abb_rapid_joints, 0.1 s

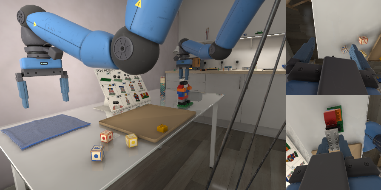R joints 28 30 79 0 -109 56, 544 -459 186, 0 0 -100, -99 -11 0, 31. L joints 20 19 96 0 -115 -20, 509 372 183, 0 0 -100, 0 -100 0, 94. Torso joints 714. Base. Camera -17 484 276, 70 -69 -19, -70 -71 -3
T_ROB_R: MoveAbsJ [27.7,29.6,79.3,0.0,-109.0,56.0], vmax, fine, tool0;
T_ROB_R: g_MoveTo 30.6;
T_ROB_L: MoveAbsJ [20.1,18.9,95.8,0.0,-114.7,-20.1], vmax, fine, tool0;
T_ROB_L: g_MoveTo 94.0;
Set_torso [714.4];
Set_base [0.0,0.0,0.0];

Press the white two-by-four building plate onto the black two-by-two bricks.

T_ROB_R: MoveAbsJ [27.7,29.3,78.4,0.0,-107.7,56.0], vmax, fine, tool0;
T_ROB_R: g_MoveTo 1.3;
